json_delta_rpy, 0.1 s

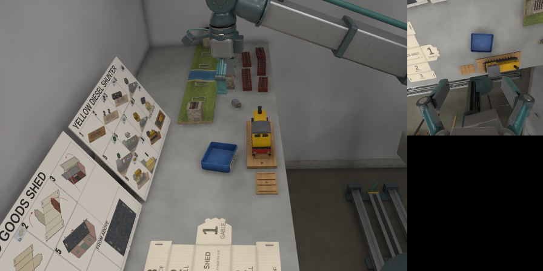R 171 724 296, 2 1 -100, 94 -34 1, 96. Base. Camera -715 838 767, 82 -4 -58, -11 -99 -9

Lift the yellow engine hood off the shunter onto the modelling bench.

{"base": {"forward": 28.9, "left": -5.6, "turn_left": 0.7}}
